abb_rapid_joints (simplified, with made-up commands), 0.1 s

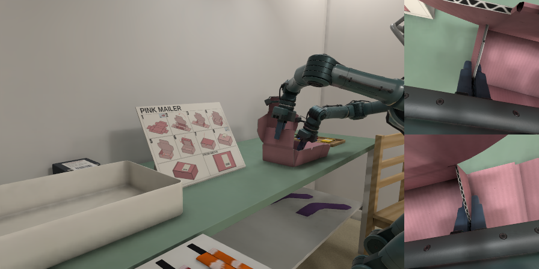R joints 75 21 -85 95 54 -87 81, 518 -44 18, 38 -3 -92, -12 -99 -2, 2. L joints 112 33 -113 93 95 -81 50, 522 184 123, 16 16 -97, -11 -98 -18, 3. Torso joints 311. Base. Camera -1 1288 331, 64 -75 -17, -76 -65 0
T_ROB_R: MoveAbsJ [74.7,20.6,-84.9,95.2,53.7,-86.5,81.2], v10, fine, tool0;
T_ROB_R: g_MoveTo 2.3;
T_ROB_L: MoveAbsJ [111.6,33.1,-113.1,93.4,94.7,-80.9,50.0], v10, fine, tool0;
T_ROB_L: g_MoveTo 3.4;
Set_torso [310.6];
Set_base [0.0,0.0,0.0];

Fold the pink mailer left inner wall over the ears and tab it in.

T_ROB_R: MoveAbsJ [73.8,19.7,-86.0,93.6,53.2,-85.6,80.6], v100, fine, tool0;
T_ROB_R: g_MoveTo 0.0;
T_ROB_L: MoveAbsJ [111.2,41.6,-109.4,94.4,97.8,-76.9,43.7], v400, fine, tool0;
T_ROB_L: g_MoveTo 23.7;
